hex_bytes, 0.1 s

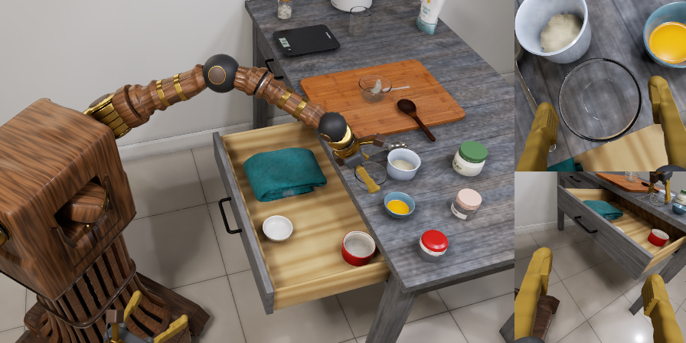R -202 931 485, 43 29 85, 89 3 -46, 100. L 300 954 900, 56 82 5, 9 -1 -100, 100. Camera 1781, 0 73 69, 100 0 0

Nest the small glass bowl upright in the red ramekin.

8008008008008008000007FE7FF808800800800000
